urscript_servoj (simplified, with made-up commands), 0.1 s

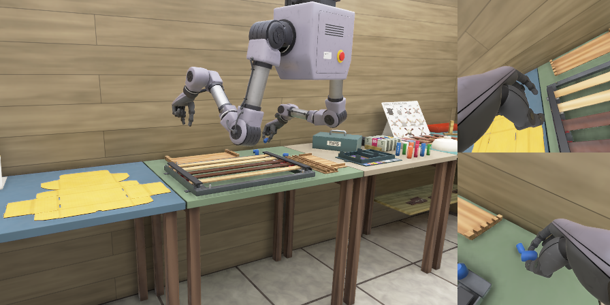R joints 2 19 94 27 -54 14, 522 -345 91, 10 29 -95, 99 -16 6, 7, tips 15 30 124, 22 61 125, 5 45 63, -12 43 56, -28 40 51. L joints 1 11 134 9 -97 8, 429 299 259, 0 0 -100, -100 -1 0, 26, tips 15 -18 124, 23 -75 125, 5 -43 74, -11 -40 66, -27 -38 59. Torso joints 731. Base. Camera -791 1159 462, 72 -66 -22, -67 -74 0
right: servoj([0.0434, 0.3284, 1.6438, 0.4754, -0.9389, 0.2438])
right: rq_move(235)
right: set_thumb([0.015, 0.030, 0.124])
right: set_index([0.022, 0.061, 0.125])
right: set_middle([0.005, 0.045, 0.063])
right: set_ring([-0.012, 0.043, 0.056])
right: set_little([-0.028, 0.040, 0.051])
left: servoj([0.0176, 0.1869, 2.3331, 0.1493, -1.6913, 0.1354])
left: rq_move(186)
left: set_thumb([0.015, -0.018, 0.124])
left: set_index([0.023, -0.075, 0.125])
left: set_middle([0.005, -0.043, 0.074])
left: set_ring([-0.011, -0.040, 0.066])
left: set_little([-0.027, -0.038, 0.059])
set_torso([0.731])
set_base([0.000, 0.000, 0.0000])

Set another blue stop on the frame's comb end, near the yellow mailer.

right: servoj([0.0679, 0.2310, 1.6442, 0.2431, -0.9536, 0.1838])
right: rq_move(255)
right: set_thumb([0.019, 0.050, 0.118])
right: set_index([0.020, 0.043, 0.118])
right: set_middle([0.005, 0.045, 0.062])
right: set_little([-0.027, 0.040, 0.051])
left: set_thumb([0.014, -0.019, 0.124])
set_base([0.000, 0.000, 0.0004])
